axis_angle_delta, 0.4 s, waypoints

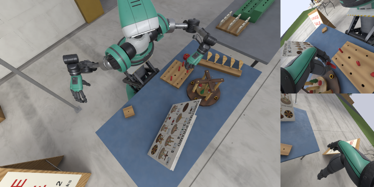R 111 -508 1075, 0 0 -100, 67 -74 0, 96, tips 15 -12 123, 21 106 124, 4 106 125, -13 107 122, -28 104 102. L 429 155 939, -1 -1 -100, 20 98 -1, 5, tips 15 -37 124, 24 -59 125, 6 -55 125, -10 -43 56, -22 -42 51. Base. Camera 686 -471 1744, -41 24 -88, 70 70 -13

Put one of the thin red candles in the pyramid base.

right thumb: 0.0 0.0 0.0; index: 0.0 0.0 0.0; ring: 0.0 0.0 0.0
left position: 14.5 1.9 8.6; rotation: 0.02 -0.01 1.00 24.9; gripper: 0.0; thumb: 0.1 -1.0 -0.3; index: -0.1 0.7 -0.2; middle: 0.0 0.2 -0.1; ring: 0.0 0.0 0.0; little: 0.1 0.1 0.1
base: 0.0 0.0 0.0
